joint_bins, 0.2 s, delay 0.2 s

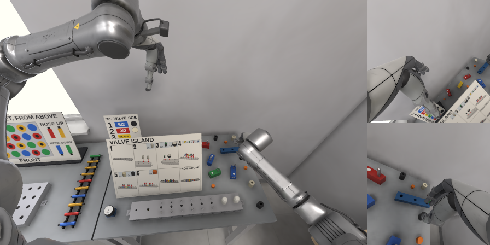R joints 29 28 -39 91 12 -70 51, 692 -205 93, -1 0 -100, 100 -7 -1, 30, tips 15 28 134, 25 73 135, 7 74 135, -11 43 71. L joints 78 66 -46 133 73 -99 79, 570 185 539, 0 0 -100, -100 0 0, 104, tips 9 10 133, 25 -112 135, 6 -113 135, -11 -113 131. Torso joints 915. Base. Head 11 43. Camera 138 15 769, 71 13 -69, 18 -98 0

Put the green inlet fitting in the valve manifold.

135 126 128 112 132 137 123 74 128 128 128 128 128 128 128 128 128 128 128 128 128 128 128 128 128 128 128 255 128 128 128 128 128 128 128 128 128 128 128 128 128 128 128 128 128 128
